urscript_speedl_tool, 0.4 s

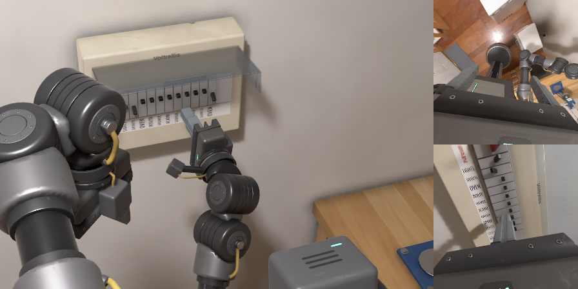R -30 864 1119, -42 -15 90, 7 -99 -13, 0. L -129 671 604, 0 100 0, 45 0 89, 110. Camera 2225, 2 64 77, 100 -3 0

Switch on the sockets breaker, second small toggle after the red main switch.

speedl(in_tool([0.158, -0.047, 0.031, 0.01, 0.12, 0.00]), a=5) # right
rq_move(255) # right
speedl(in_tool([0.000, 0.000, 0.000, 0.00, 0.00, 0.00]), a=5) # left
rq_move(0) # left
